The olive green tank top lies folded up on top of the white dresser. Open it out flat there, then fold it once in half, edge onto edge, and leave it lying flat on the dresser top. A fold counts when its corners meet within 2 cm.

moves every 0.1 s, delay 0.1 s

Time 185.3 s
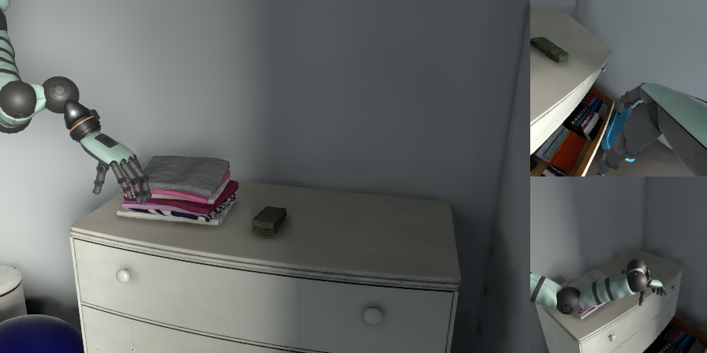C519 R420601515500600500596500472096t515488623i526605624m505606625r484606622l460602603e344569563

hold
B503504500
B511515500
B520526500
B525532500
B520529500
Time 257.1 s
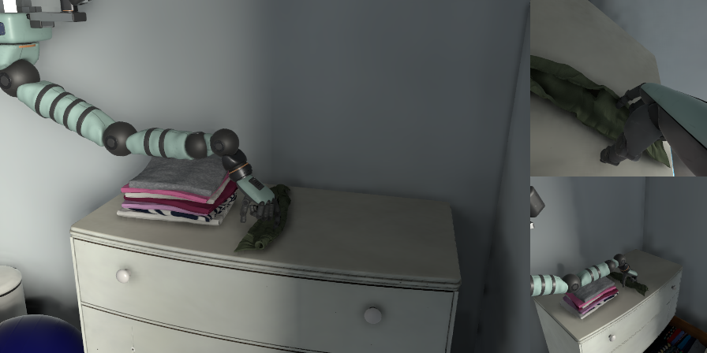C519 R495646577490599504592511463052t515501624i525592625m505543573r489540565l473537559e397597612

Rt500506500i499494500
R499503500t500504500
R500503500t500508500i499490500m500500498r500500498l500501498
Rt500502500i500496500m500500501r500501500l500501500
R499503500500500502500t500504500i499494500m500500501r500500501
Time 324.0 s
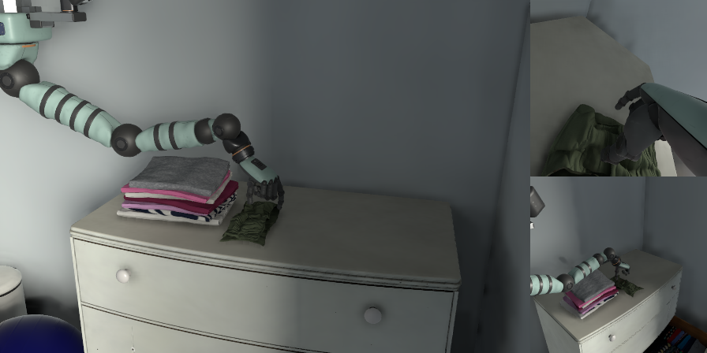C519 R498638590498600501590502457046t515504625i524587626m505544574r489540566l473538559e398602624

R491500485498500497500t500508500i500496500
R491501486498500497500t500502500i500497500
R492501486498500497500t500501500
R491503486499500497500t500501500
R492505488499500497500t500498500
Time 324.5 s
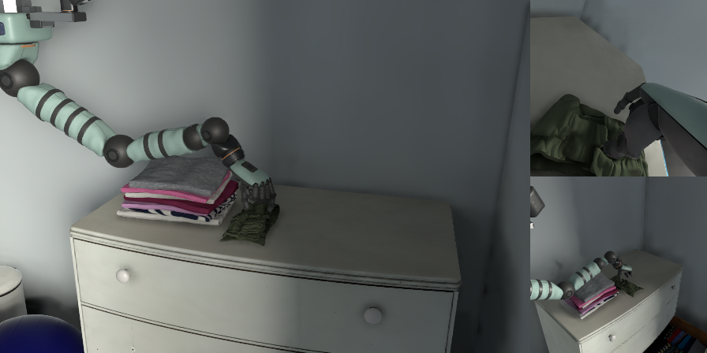C519 R494638582504600498590496457033t515513625i523578626m505544574r489540566l473538559e393610621

R495510492499500498500t500503499i500495499m500500499r500500499
R498515496t500502500i500500499m500500499r500500499
R500518499i500501500m500499500r500501500
R500518500t499499500i500504500m500500501r500500501
R501511500t499497500i500504501
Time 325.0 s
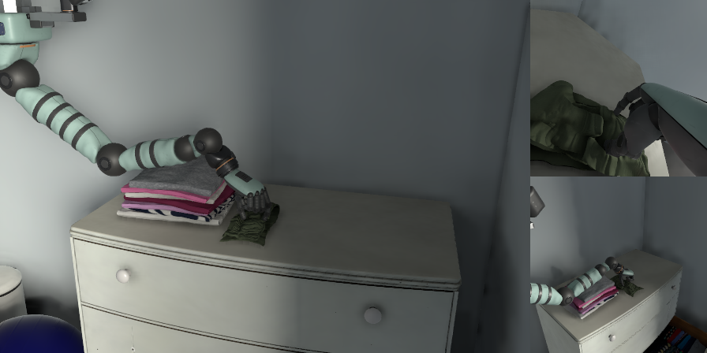C519 R491644579506600497590493457030t516515625i523577625m505543574r489540566l473538559e388615619

R502504499t500498500i500502500
R503502499t500495500i501505500
R503502499501500501500t500498500i500501500
R503503499t500495500i500504500
R502502499i500501500
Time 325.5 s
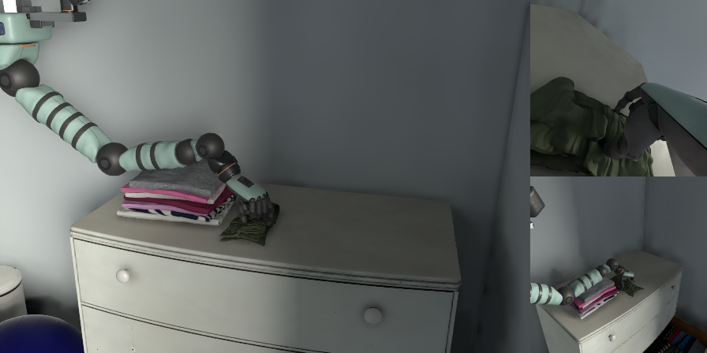C519 R493646578506600498590494457037t514511624i524582626m505544575r489540567l473538559e389614618

R502502500t501495500i501505500
R503502499i500502500
R503502499500500501500t501494499i500505500
R502503500t501492499i500506500
hold
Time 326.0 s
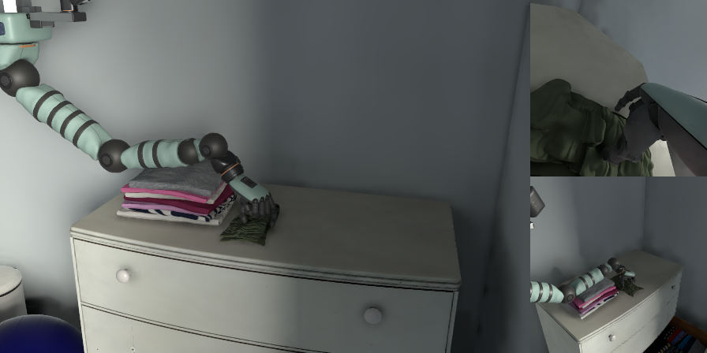C519 R494646577505600498590495457046t515504624i524586626m505544575r489540567l473538559e391611617

R500500501t501494500
R500489500
R499478499t501502501i500499500
R495477491t500509501i500495500
R489485482t499513501i499492500
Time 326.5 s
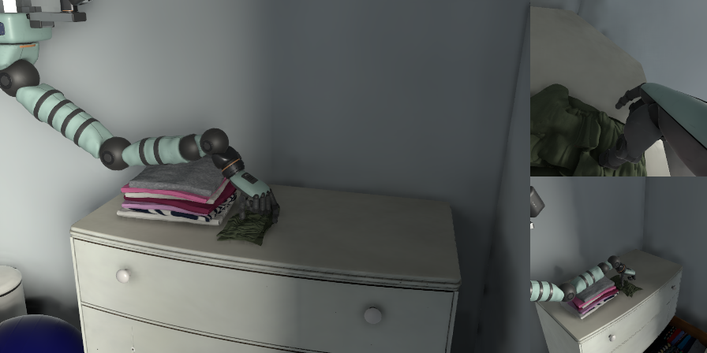C519 R495642577505600498590495457055t515497624i525591626m505544575r489540567l473538559e392610617

R486494476500500499500t499512500i499490500
R486499475t500509500i500496500
R485502475t500502500i499495500
R487503476t500502500
R490509483
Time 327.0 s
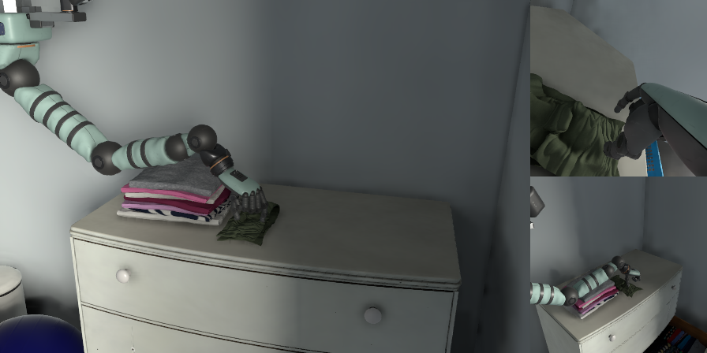C519 R488638565506600498590494457035t515512625i524581626m505544575r489540567l473538559e387611609

R494514490
R498519496i500497500m500500499r500500499
R500519499t500503499i499495499
R501512500t500502500i500497500
R503504500t500499500i500502500
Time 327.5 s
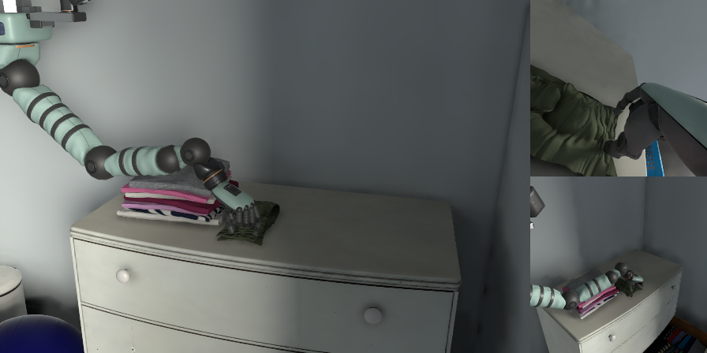C519 R485646560505600498590494457031t515514625i523576626m505544574r489540566l473538559e384614606

R503501499t500495500i501508500
R503502500t500501500i500503500
R503502500t501498500i501504500
R502502500
R502502499t501496500i500505500
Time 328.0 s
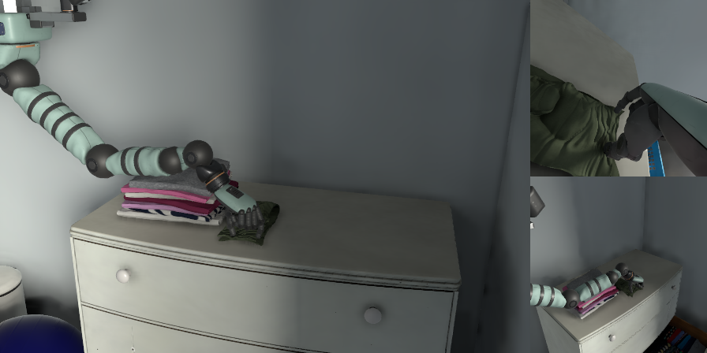C519 R486646560505600498590494457036t514511624i523580626m505544574r489540566l473538559e385612606

R503502499500500501500t501499500i500502500
R503502500t501496500i500504500
R503502500t501493500i500506500
Rt502491500i501508500
R500499501t501496500i500501500
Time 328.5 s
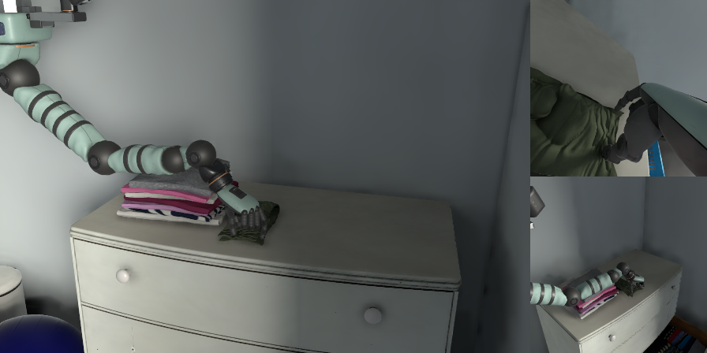C519 R488647559504600498590495457045t514505624i524586626m505544574r489540566l473538559e387609606

R499488501t501495500i500502500
R500476501
R502470503499499498500t500499500
R503473506499498498500t499503500
R502485505
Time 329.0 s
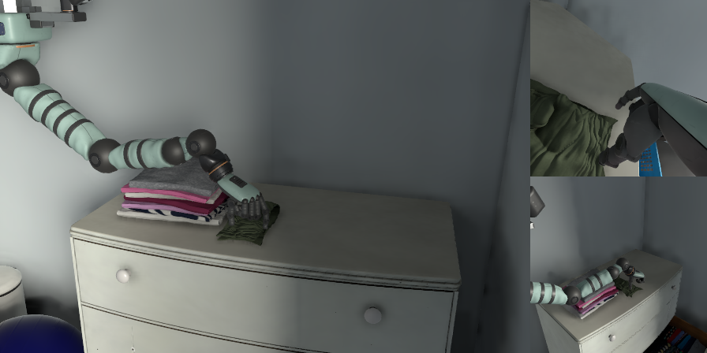C519 R488638560506600497590494458054t516498624i524591626m505544574r489540566l473538559e388608605

hold
hold
hold
R503489508500498499500t500502500i500499500
R506478516500497499500t500503500i500498500
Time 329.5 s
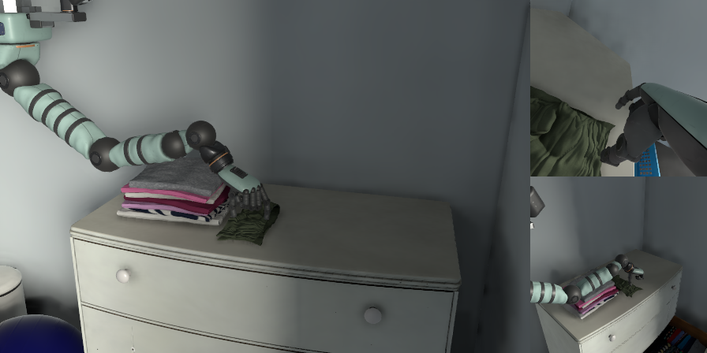C519 R489634561506600497591493459051t515502624i524591626m505544574r489540566l473538559e388607605

R508477521500498499500t500508500i499493500m500500499r500500499l500500499
R507483522500499499500t500502500i500498500m500500501r500500501l500500501
R505489518t500503500i500497500m500500501r500500501
R504494512500499500500t500505500i499495500m500499500r500500501l500500501
Rt500501500i500499500m500500499
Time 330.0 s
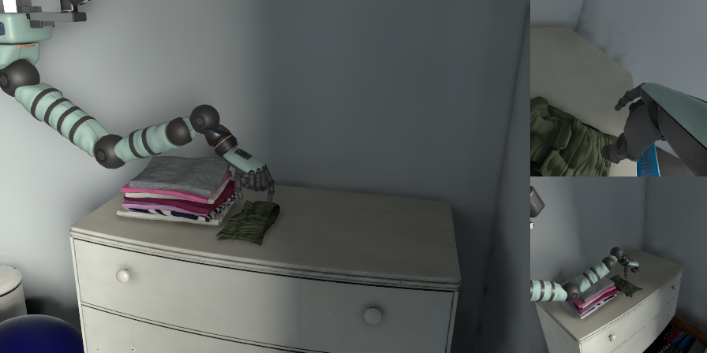C519 R492624571508600497592491462043t515507624i524587626m505544574r489540566l473538560e391606609

R500500501t500502500i500497500
Rt500498500i500501500m500500501
Rt500499500i500501500m500500501
R501500500t500497500i500503500
R501501501500503500500t500495500i500505500
R499503503500507500500
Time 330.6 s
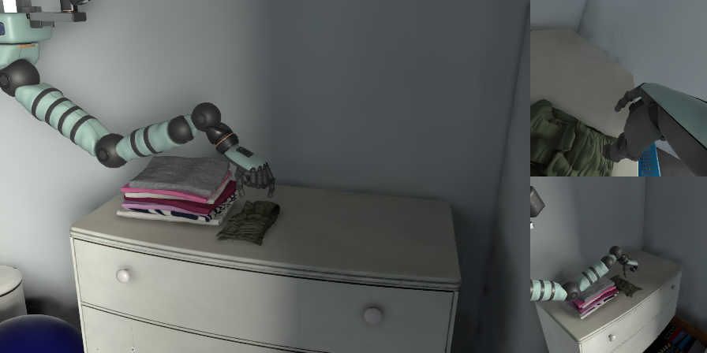C519 R493624572508600497592492463041t515508624i524585626m505543574r489540566l473538560e391606610

R497505506500508500500
R497506505499508500500
R497507505499510500500
R496508508500514500500
R495510509500516501500
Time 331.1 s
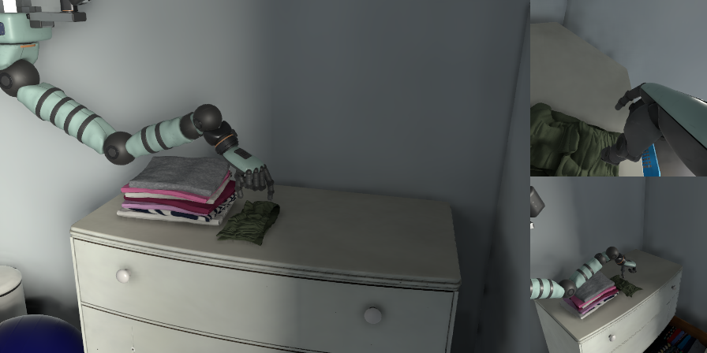C519 R492626575508600496586491449047t515504624i524589626m505543574r489540566l473538560e395606620

R495510509499517501500
R495510509499517501500
R495510510500517501500
R495509510500517500500
R495509510500517500500
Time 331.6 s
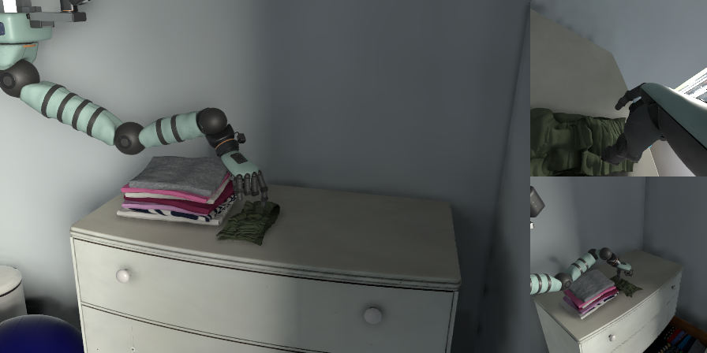C519 R489631580506600495566492425047t515504624i524589626m505543574r489540566l473538560e400601630

R495510509500517501500
R495510509500517501500
R495509509499517500500
R496509509499517500500
R496512507500513501500
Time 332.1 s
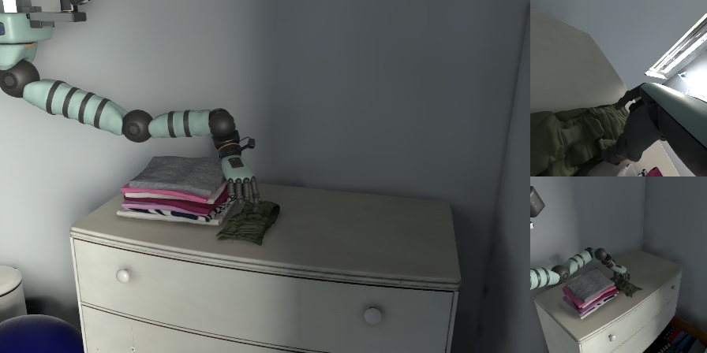C519 R486637585505600493538491408047t515504624i524589626m505543574r489540566l473538560e404593637

R497515505500508501500
R498519502500504500500
R500520501
R500516500
R500508500t500499500i500501500
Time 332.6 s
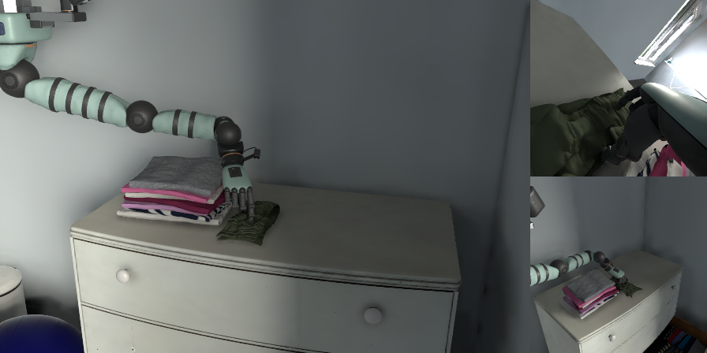C519 R485646587503600492524491403048t515504624i524589626m505543574r489540566l473538560e406588640

Rt500498500i500502500
R499503499t501499500
R499503498t502496500i501505500
R500503497501501501500t502498501i500503500
R500503497t502495500i500506499
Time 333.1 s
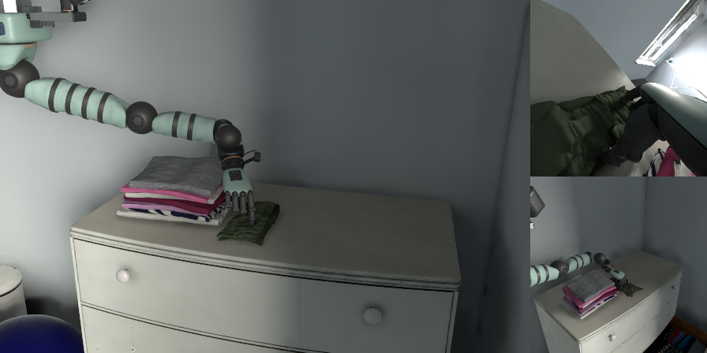C519 R485647587503600492524492403051t514501624i524591626m505543574r489540566l473538560e406588639

R500503497500500500500i500504499
R499504498t503494499i501507499
R499503498t502495500i500504500
R499503498500500500500t502494500i501506500
R500503498t501495500
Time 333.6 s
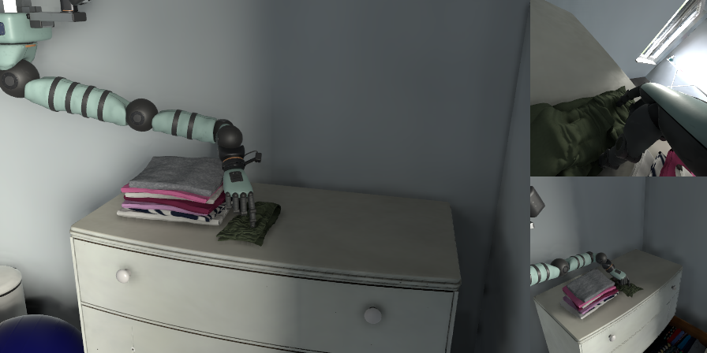C519 R485647585503600494524493403060t515495624i525598625m505543574r489540566l473538560e407586638

R500504498500500501500t501494499i500505499
R499504499t501495499i500505499
R499503499t502493497i501506498
R499503498500500500500
Rt501495498
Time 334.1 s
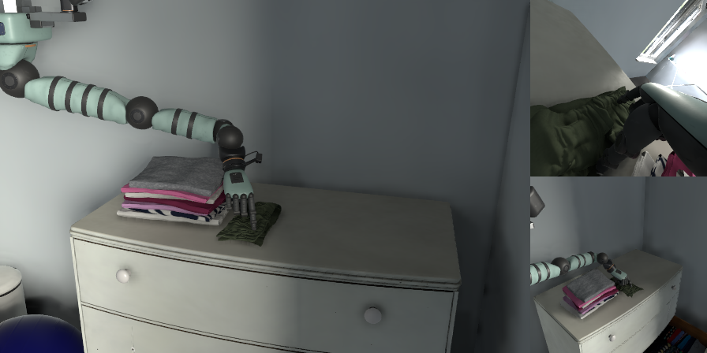C519 R485647584502600495524494403070t516489623i526606624m505543574r489540566l473538560e407584637

Rt500497499
R499494501t499500500
R498481501t499505502i500502499
R501473499499497500500i500500501
R504473496499493499500t499506502
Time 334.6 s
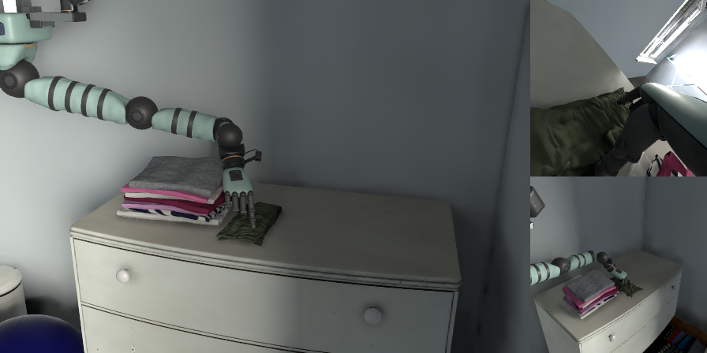C519 R485644584502600495524494403072t516486622i526603625m505543574r489540566l473538560e407584637

R504477494500489498500t500505501i500497500
R506479493499486498500t500507501i500496501
R508479493499485497500t500512502i499490503m500500498r500500498l500500498
R509479493499485497500t500503500i500496500m500501500r500500499l500499500
R506484494499489498500t500502500i500497500
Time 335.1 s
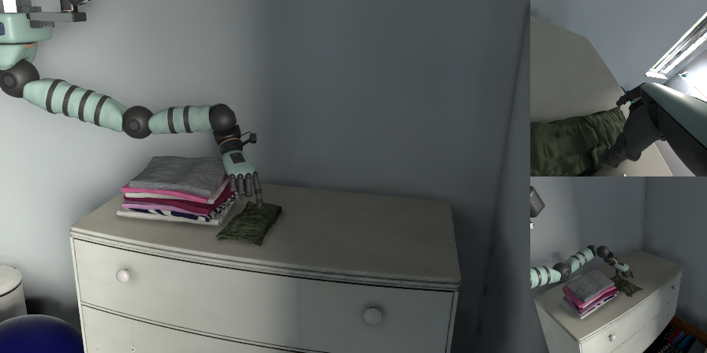C519 R488631581507600494544492410059t516497625i525598626m505543574r489540566l473538559e405591634

R503493497500495499500t500508501i500492501m500500499r500500499l500500499
Rt499499499i500503499m500499500r500500501l500501500
Rt499498499i500503499
Rt500504500i500496500m500500499r500501500l500500499
Rt500497500i500501500m500500501r500500501l500500501
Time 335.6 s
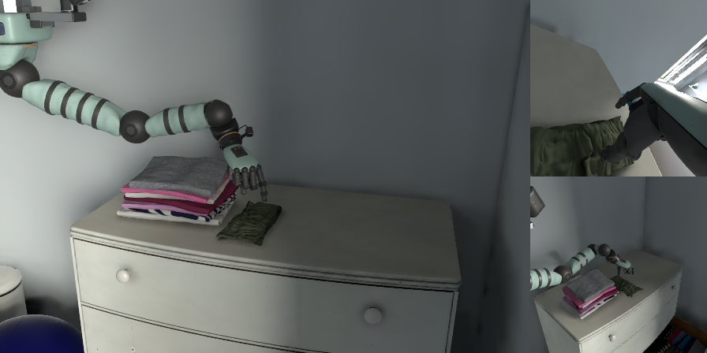C519 R490626579510599495552490415054t515501625i525595626m505543574r489540566l473538559e404593631

Rt500499500
R498503502500504500500t500501499i500502499m500500501l500500501
R494508505501510499500t500502499i500499499
R493510506501514498500t500503500
R492511506502515498500i500496500
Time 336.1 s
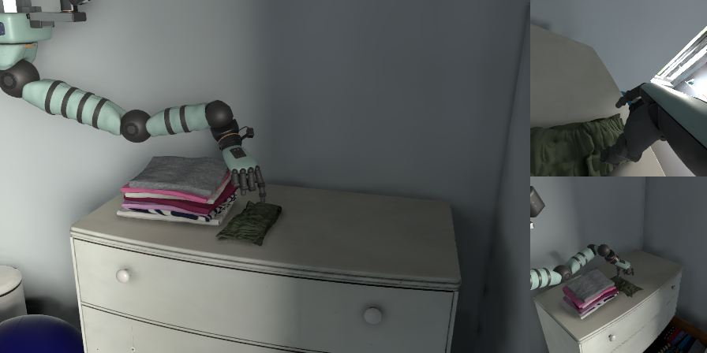C519 R489627580510599494548490413052t515502624i525594626m505543574r489540566l473538560e404593633

R493511506502515499500t500503500i500498500
R493511506501515499500t500510500i499491501m500500498r500500498l500500498
R492511506501515498500t500499500i500498500m500501500r500500499l500499500
R491512506502514498500t500497500m500500501l500500501
R493512506502514499500m500500501r500500501l500500501
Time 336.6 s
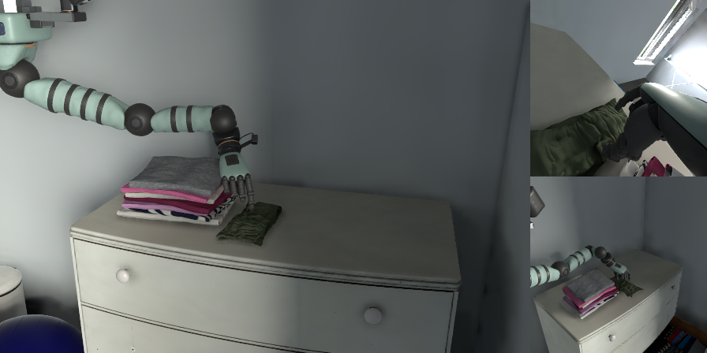C519 R485634583512599494518492402041t515509625i524587626m505544573r489540565l473538559e406589637

R494512505502515499500
R495513504501511499500
R496516502501505500500
R498519501
R500519500
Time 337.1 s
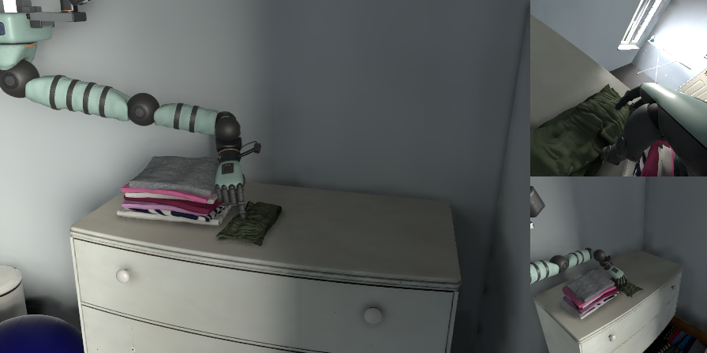C519 R482642586513599495497495400048t515504624i524589626m505544574r489540566l473538560e408582639

R500514500500500500500
R500506500t500499500i500501500
R500503499t500497500i500503500
R499503498t500498500i500502500
R499503498500499500500t501495500i501505500
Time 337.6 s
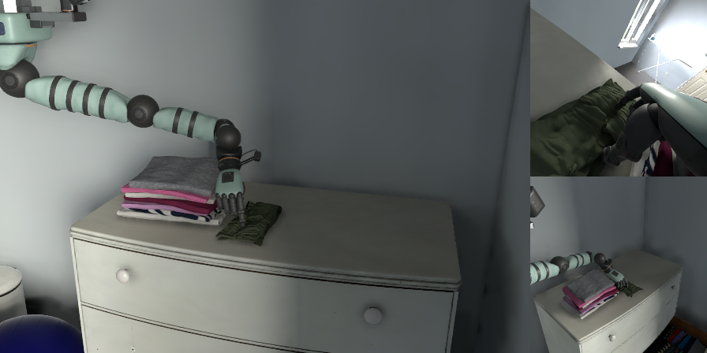C519 R482647586513599495497495400049t514503624i524590626m505544574r489540566l473538560e408583639

R499503498t501497500i500503500
R499503497500499500500t501493500i501507499
R500503497t501495500
R500503497500499501500t501492500i501509499
R500503498
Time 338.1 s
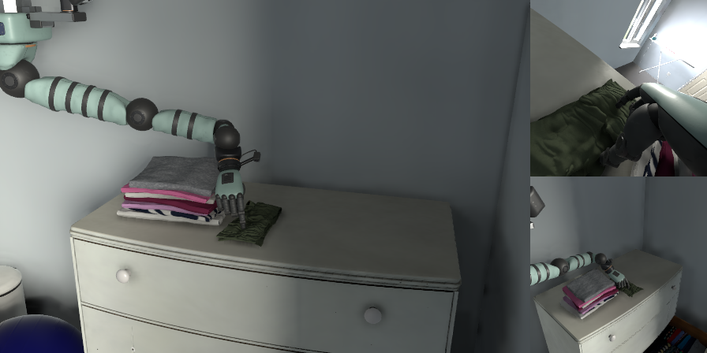C519 R482647584514599496498496400057t515498625i525595626m505544574r489540566l473538560e407585638

R499504498500499500500t502493499i501507499
R499504499t501493498i500506499
R499504499500499501500t501491497i501507498
R499504499500499501500t501491497
R499503499500499500500t500493497
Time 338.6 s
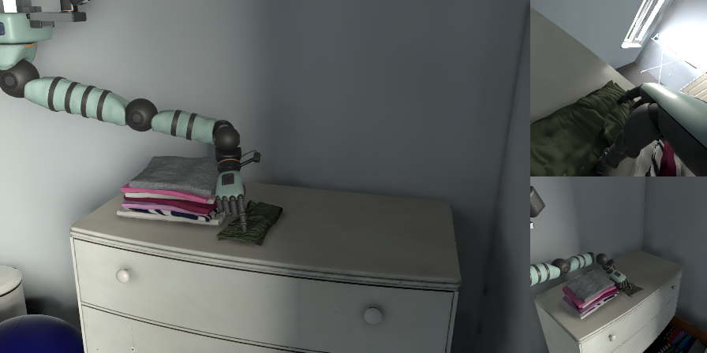C519 R482647583513599497500497400070t516490624i526606624m505544574r489540566l473538560e407585636

Ri500499500
R499494501i500497501
R498481501t499501501i499494502
R500475500499497500500t499505502i499494502
R503477500499493501500t499508503
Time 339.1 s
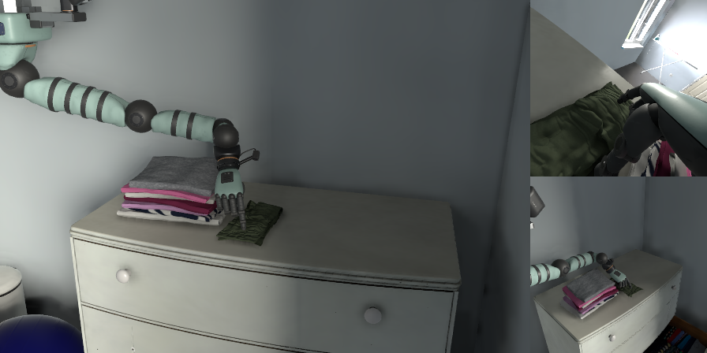C519 R482644582513599497501497400076t516484621i526605624m505544574r489540566l473538560e407586636

R504483500498489502500t500507502
R508485499497487502500t500505501i500498500
R509488498498485502500t500506501i500496501
R509488498498485501500t500509502i500491502m500500498r500500498l500500498
R508488498497485501500t500502500i500499500m500500501r500500499l500500499
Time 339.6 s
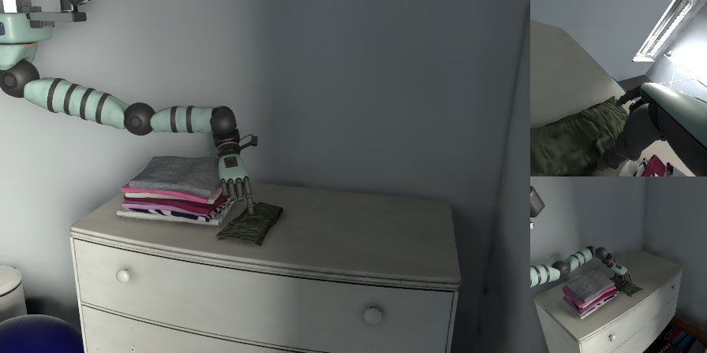C519 R485634582511599496522494403063t515494624i525599626m505544574r489540566l473538560e406589636

R509487499497485501500t500506501i500494501m500500499
R509487499498485502500t500498499i501504499m500500501r500500501l500500501
R508487499498485502500i500501499
R506490499498489501500t500505500i500496500m500500499r500500499l500501500
Rt500500499i500501500m500500501r500500501l500500501
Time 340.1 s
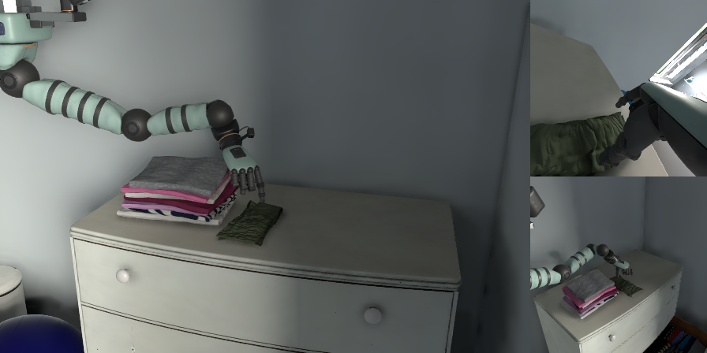C519 R490627581509599494549491413057t515498625i525596626m505544574r489540566l473538559e404593633

R501500500t500502500i500498500m500500501
Rt499497499i500502499m500500501r500500501
Rt500498500
hold
Rt500501500i500499500
R499501495500496499500t500506500i500496500
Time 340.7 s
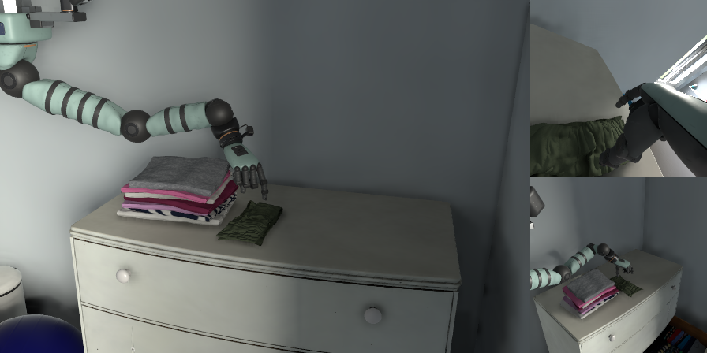C519 R490626581509599494552490415057t515498624i525595626m505544575r489540566l473538560e404593633

R498501488500489499500t500509500i499492500
R496502482500484499500t500511500i499490500
R496502481501483498500t500511500i499489500
R496502483501484498500t500511500i499489500
R496501484500486499500t500511500i499489500
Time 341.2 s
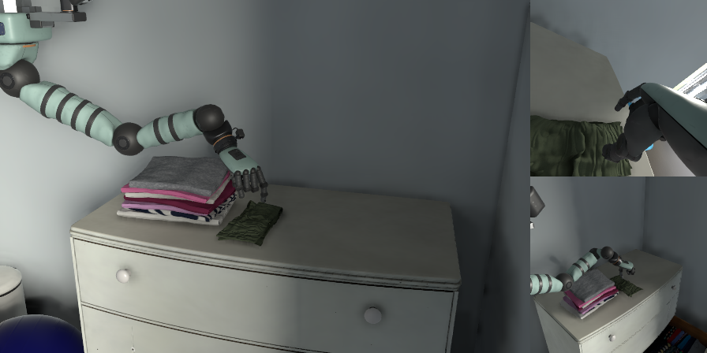C519 R489627574512599496569489428039t515510624i524584626m505544575r489540566l473538560e398603625

R496501486500487499500t500509500i499489500
R496502489501490499500t500507500i499490500
R496503492501492499500t500507500i500495500
R498501493501493499500t500502500i500497500
R496502493501494500500t500503500
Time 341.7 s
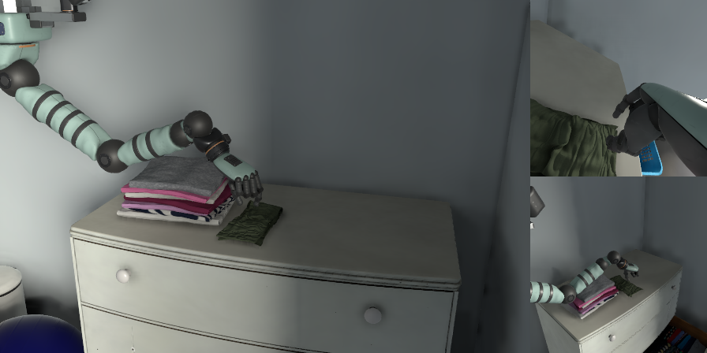C519 R487628568513599499583488445018t515523624i522568626m505544575r489540566l473538560e389612614

R495504494501494500500t500502499i500496499m500500499l500500499
R494505495502493501500t500509498i499489497m500500497r500500498l500500498
R493506493502493501500t500501500i500499500m500500499r500500499l500500499
R492506492502492501500t500505499i500497499r500500499
R491508492503490502500t500497501i501506502m500500502r500500501l500500501
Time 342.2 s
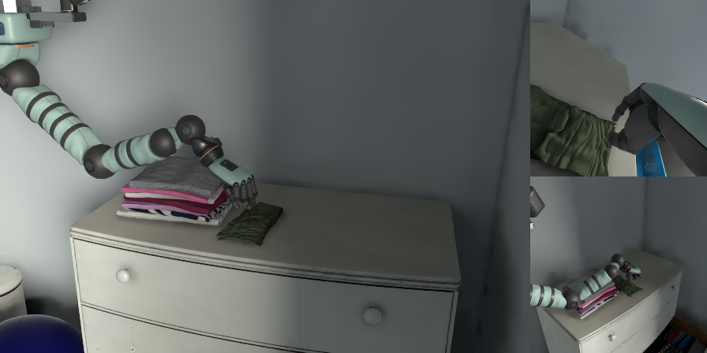C519 R484630564512599502589490455007t515530623i522560624m505544573r489540565l473538559e384612603

R491507489503489502500
R490507490503489502500
R490508491503490502500
R491507491503491502500
R495503495t500499500
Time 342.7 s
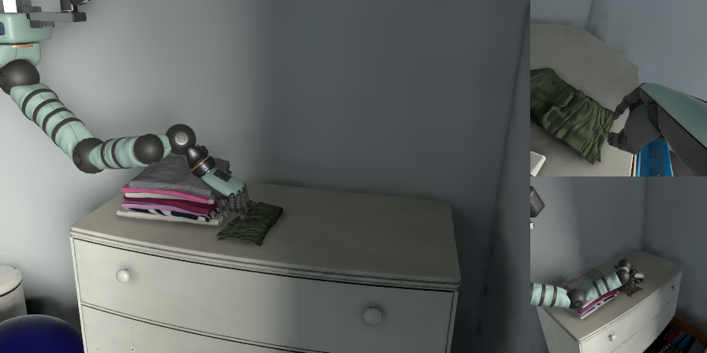C519 R478634559507599508596496473013t515527624i522566626m505544574r489540566l473538560e381603591

R499500498500498501500
hold
R500500500500500500500
hold
R500500500
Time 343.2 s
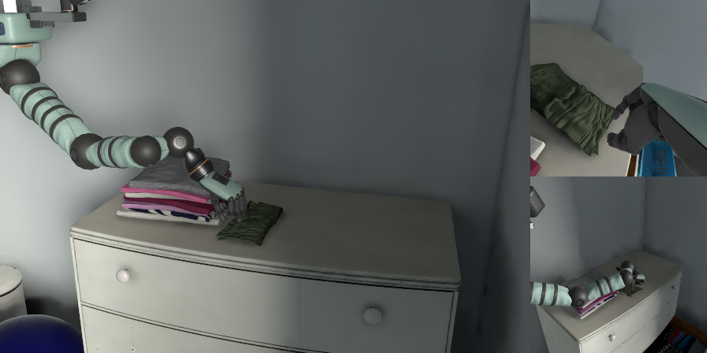C519 R477635558505599510597498478014t515526624i522566626m505544574r489540566l473538560e381600589

R500502500t500499500i500502500
R498511501500498499500
R495520502500497499500
R495522501500498500500
R498519501500499500500
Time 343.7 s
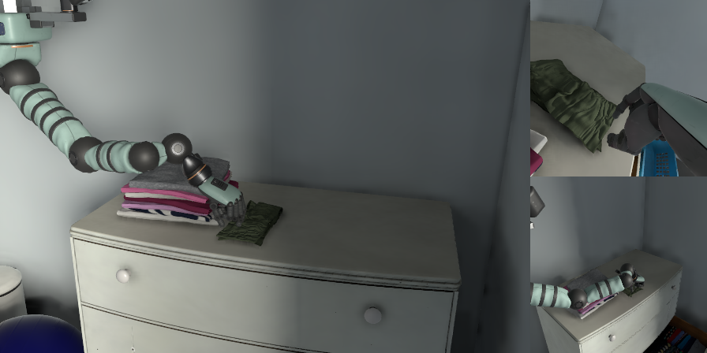C519 R476640558505599510598497480015t515526624i522568626m505544574r489540566l473538560e380603589

R500517501
R500514500
R500507500
R500502500t500498501i500502500
R500502500500501500500
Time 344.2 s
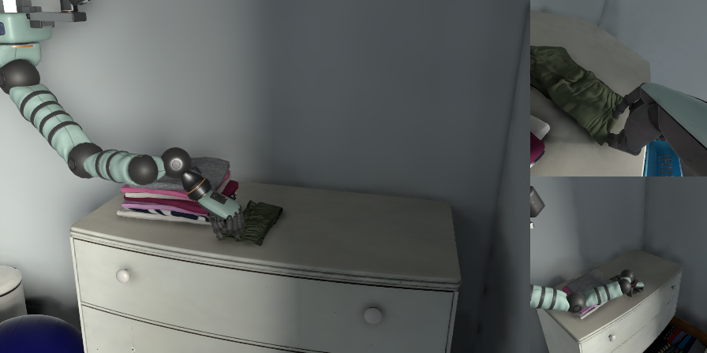C519 R475647558505599510598497481016t515525624i522568626m505544574r489540566l473538560e378607591

R501502499500503500500t500497500
R501502499500504500500t499495500i500504500
R501502500500504500500t499497500i500502500
R502501499500503500500t499494500i500506500
R502501499500503500500t499496500i500504500
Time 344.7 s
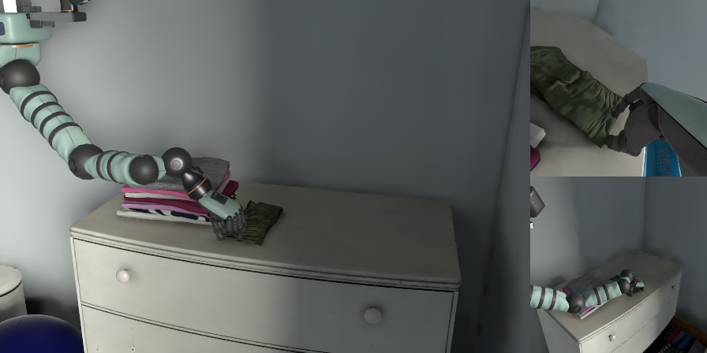C519 R476647558506599510597496477020t515522624i523570626m505544574r489540566l473538560e378608592

R502501499500503500500t500493500i501508500
R501502500500503500500t500494500
hold
R499498500t500494500i501504500
R498487500
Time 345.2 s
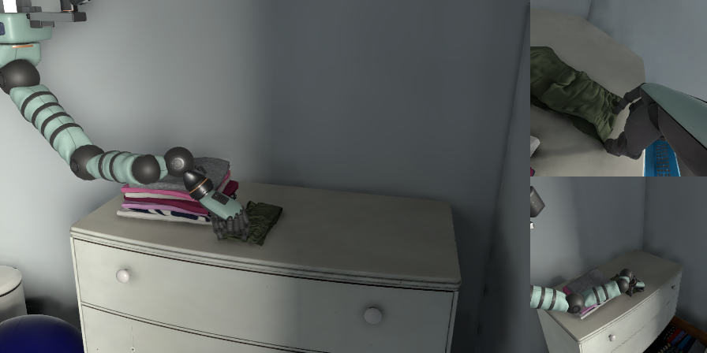C519 R477647557507599510596496471030t515516624i523578626m505544574r489540566l473538560e379609593

R498475499t499495500i500502500
R501470496498501499500t500501500i500499500
R504471494497502498500t500504500i500498500
R505472493497503497500t501510499i500493499m500500498r500500499l500500499
R507472489497503496500t500501500i500500501m500500499r500500501l500500501
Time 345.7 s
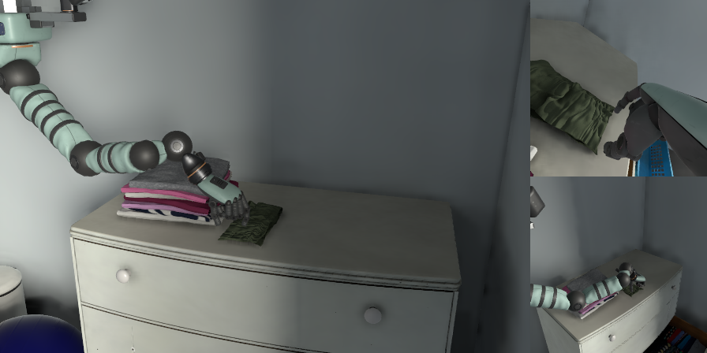C519 R477636556508599507595494470034t515513624i523580626m505544574r489540566l473538560e380605591

R507473489496503496500t500498500i500502500m500500501r500500501l500500501
R506475490496503496500m500500501r500500501l500500501
R504486495
R501496498l500500499
hold
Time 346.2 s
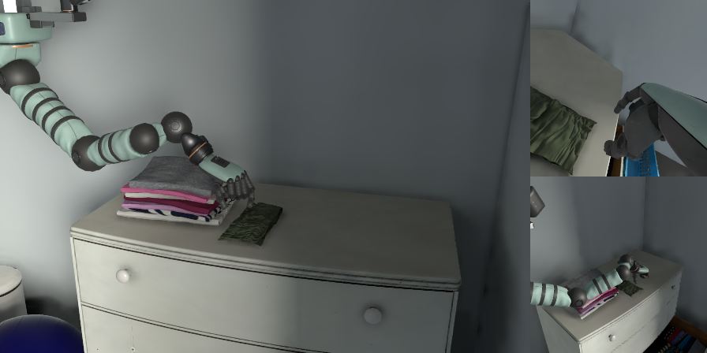C519 R481622551515599501593486466033t515514624i523580625m505544574r489540567l473538560e382602590

hold
R507501517499503500500t500502500i500498500
R514501534499505500500t501504500i500496500r500500499
R515502538499505500500t500511499i499490499m500500498r500500497l500500498
R511500528499505500500t500502500i500498500m500499500r500500499l500500501
